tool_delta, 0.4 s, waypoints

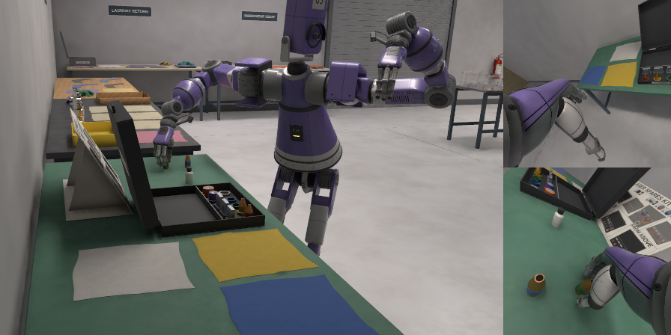R -328 525 1923, 0 100 0, -26 0 -97, 41, tips 15 19 124, 23 75 125, 6 75 126, -10 40 66. L 395 173 1470, 0 100 0, 41 0 91, 96, tips 15 12 123, 21 -106 124, 4 -106 125, -13 -107 122. Base. Camera 556, 1 27 96, 100 -3 0

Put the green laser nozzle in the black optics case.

R499499501500500500488t500507500i500495500m500494500r500500500 B500500500
